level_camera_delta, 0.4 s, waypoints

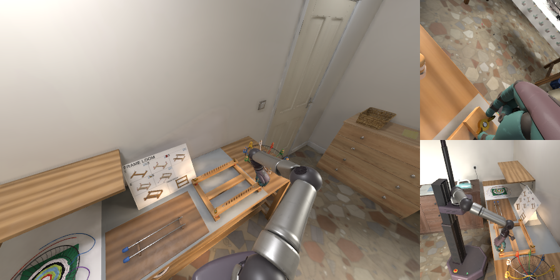R 340 809 586, -12 98 13, 71 18 -68, 14, tips 14 26 125, 15 67 126, 6 44 74, -10 40 66, -22 39 59. Base. Camera 890, 0 60 80, 100 0 0

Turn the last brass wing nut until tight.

R498501499500631501498t503502500i500500500m500500499r500500499l500500499 B500500500
